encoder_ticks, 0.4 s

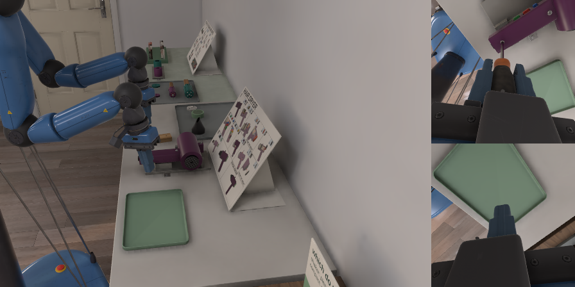R joints 33 -10 126 -1 -105 -70, 341 -391 186, 14 -11 -98, 58 -80 17, 0. L joints -44 25 86 0 -109 68, 438 -131 205, 2 -1 -100, 41 -91 1, 30. Torso joints 843. Base. Camera -22 -1294 802, 48 73 -49, 84 -55 1
2429,1932,3476,2041,851,1252,0,1544,2329,3021,2043,803,2826,30,843,0,0,2048

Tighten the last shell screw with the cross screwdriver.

2428,1934,3474,2041,850,1252,0,1550,2327,3016,2057,812,2195,0,843,0,0,2048
